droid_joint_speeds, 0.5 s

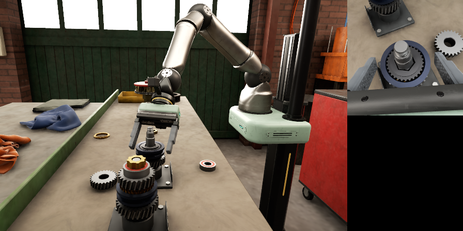R joints -8 48 40 99 46 3 92, 526 475 91, 25 70 -67, 94 -34 -1, 90. Torso joints 526. Base. Camera 519 1034 328, -9 -96 -27, -100 9 2

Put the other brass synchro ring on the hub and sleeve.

[0.37, -0.04, 0.25, 0.24, -0.03, -0.11, -0.08, 0.18, 0.000, 0.000, 0.000, 0.000]
